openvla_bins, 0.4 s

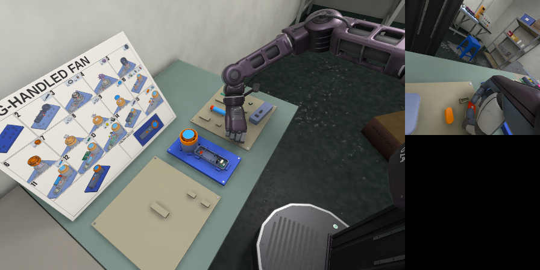R 116 11 700, 2 64 77, 10 76 -64, 5, tips 15 26 89, 15 50 91, 6 37 58, -8 33 51, -17 33 47. Base. Camera 561, -2 -61 -79

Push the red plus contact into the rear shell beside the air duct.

128 126 126 128 128 128 0 128 129 128 128 128 128 128 128 127 128 129 127 128 129 127 128 128 128
